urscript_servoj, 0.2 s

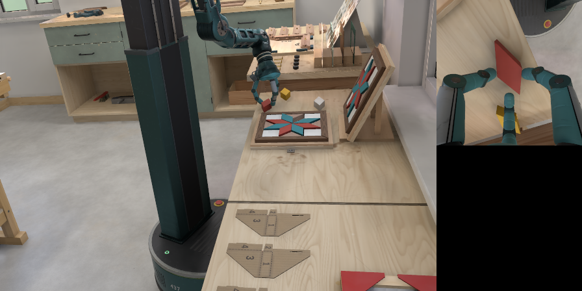R joints -82 5 71 -35 -97 -59, 179 265 28, 0 0 -100, -80 60 0, 48, tips 0 -32 152, 27 16 153, -28 16 152. Torso joints 798. Base. Camera 964 -1175 635, -53 73 -43, 83 55 -11
servoj([-1.4354, 0.0850, 1.2440, -0.6037, -1.6867, -1.0251])
rq_move(172)
set_thumb([0.000, -0.032, 0.152])
set_index([0.027, 0.016, 0.153])
set_middle([-0.028, 0.016, 0.152])
set_torso([0.798])
set_base([0.000, 0.000, 0.0000])

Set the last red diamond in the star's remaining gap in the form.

rq_move(185)
set_thumb([0.000, -0.028, 0.152])
set_index([0.023, 0.014, 0.153])
set_middle([-0.024, 0.014, 0.152])
set_base([0.000, 0.000, -0.0001])
